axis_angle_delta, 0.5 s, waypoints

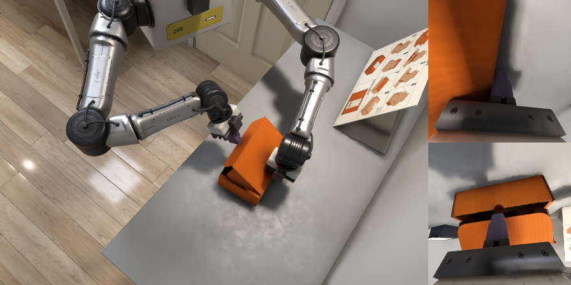R 487 -83 971, 46 25 -85, -47 88 0, 0. L 634 -5 906, 0 -1 -100, 88 47 -1, 0. Base. Camera 863 -436 1893, -38 28 -88, 50 86 6

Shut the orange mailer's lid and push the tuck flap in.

right position: 0.7 0.3 -1.9; rotation: -0.57 0.82 0.00 1.6; gripper: 0.0
left position: -0.2 -0.2 -0.9; rotation: 0.61 -0.39 -0.69 0.3; gripper: 0.0
